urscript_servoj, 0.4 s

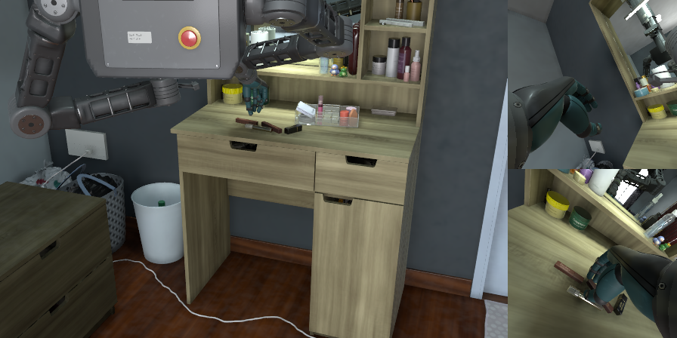R joints 64 29 -92 86 29 -75 96, 600 -137 816, 0 -2 -100, 91 -42 1, 23, tips 15 28 124, 23 65 125, 6 66 125, -10 40 66. L joints 5 31 -61 125 111 81 -88, 443 103 955, 80 7 -60, -56 -31 -77, 32, tips 15 -23 124, 24 -70 126, 7 -70 125, -10 -40 66. Torso joints 378. Base. Camera -1292 -291 1417, 92 7 -40, 8 -100 0
servoj([1.1145, 0.5078, -1.6088, 1.4956, 0.4981, -1.3140, 1.6721]) # right
rq_move(195) # right
set_thumb([0.015, 0.028, 0.124]) # right
set_index([0.023, 0.065, 0.125]) # right
set_middle([0.006, 0.066, 0.125]) # right
set_ring([-0.010, 0.040, 0.066]) # right
servoj([0.0794, 0.5342, -1.0575, 2.1825, 1.9414, 1.4143, -1.5297]) # left
rq_move(170) # left
set_thumb([0.015, -0.023, 0.124]) # left
set_index([0.024, -0.070, 0.126]) # left
set_middle([0.007, -0.070, 0.125]) # left
set_ring([-0.010, -0.040, 0.066]) # left
set_torso([0.378])
set_base([0.000, 0.000, 0.0000])

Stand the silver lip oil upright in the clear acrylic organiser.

servoj([1.0925, 0.4614, -1.6151, 1.4836, 0.4763, -1.3211, 1.7005]) # right
set_index([0.023, 0.066, 0.125]) # right
rq_move(168) # left
set_thumb([0.014, -0.022, 0.124]) # left
set_index([0.023, -0.071, 0.126]) # left
set_middle([0.007, -0.071, 0.126]) # left
set_ring([-0.010, -0.041, 0.066]) # left
set_base([0.000, 0.000, -0.0002])
